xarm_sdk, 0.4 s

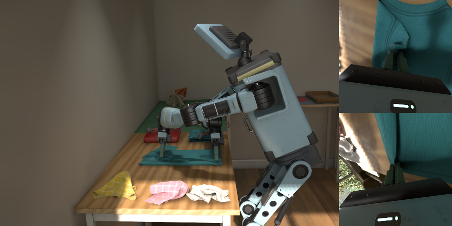R 254 63 808, -2 62 -79, -1 -79 -62, 4. L 550 7 808, 8 43 -90, 2 -90 -43, 13. Base. Camera 253 1685 1430, 14 -97 -22, -99 -13 -6
right.set_servo_cartesian([253.8, 62.8, 808.0, -141.8, 1.4, 0.3])
right.set_gripper_position(29)
left.set_servo_cartesian([550.5, 7.0, 807.7, -154.7, -4.6, -0.9])
left.set_gripper_position(99)
base.move(0.0, 0.0, 0.0)

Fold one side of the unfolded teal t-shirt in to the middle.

right.set_servo_cartesian([253.8, 54.3, 812.9, -145.1, 1.4, 0.2])
right.set_gripper_position(214)
left.set_servo_cartesian([550.7, -8.7, 811.0, -158.1, -4.7, -0.6])
left.set_gripper_position(243)
